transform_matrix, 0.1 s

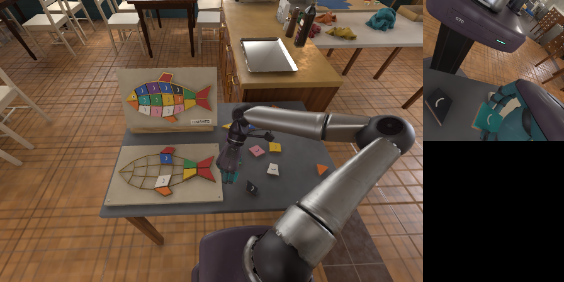R 354 58 65, 0 -1 -100, -90 45 0, 35, tips 15 21 124, 24 71 126, 6 70 125, -10 43 56, -22 42 51. Base. Head -3 52. Camera 17 149 704, 62 -3 -79, -5 -100 0
matrix: -0.445 -0.895 -0.003 0.354 -0.895 0.445 -0.007 0.058 0.008 0.000 -1.000 0.065; gripper: 0.035; thumb: 0.015 0.021 0.124; index: 0.024 0.071 0.126; middle: 0.006 0.070 0.125; ring: -0.010 0.043 0.056; little: -0.022 0.042 0.051
base: 0.000 0.000 0.000
head: -0.049 0.903

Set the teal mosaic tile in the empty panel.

matrix: -0.349 -0.937 0.005 0.367 -0.937 0.349 0.002 0.141 -0.003 -0.004 -1.000 0.065; gripper: 0.021; thumb: 0.016 0.034 0.122; index: 0.023 0.064 0.125; middle: 0.006 0.066 0.123; little: -0.021 0.042 0.051
head: -0.052 0.902
